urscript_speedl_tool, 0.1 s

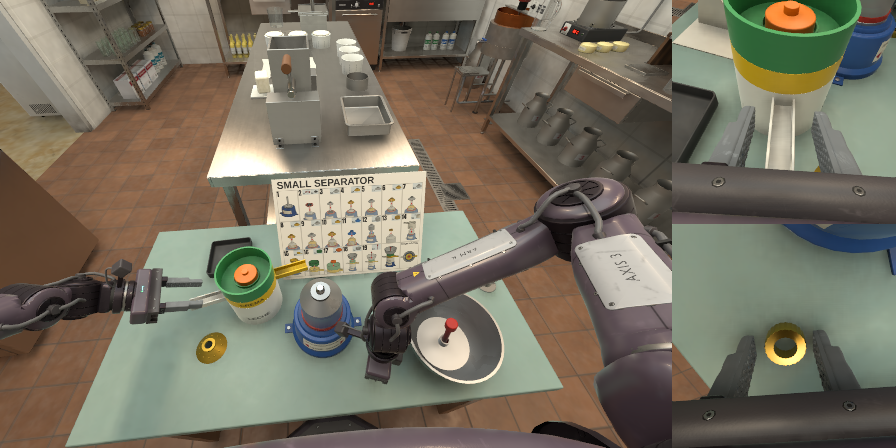R 96 700 171, 0 100 0, 24 0 97, 48. L -331 587 294, 82 50 29, 34 0 -94, 48. Base. Camera 717, 0 75 66, 100 0 0

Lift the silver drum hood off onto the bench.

speedl(in_tool([-0.002, 0.000, -0.108, 0.00, 0.00, 0.00]), a=5) # right
rq_move(144) # right
speedl(in_tool([0.110, 0.000, -0.001, -0.01, -0.11, -0.01]), a=5) # left
rq_move(51) # left
set_base([0.000, 0.000, 0.00])
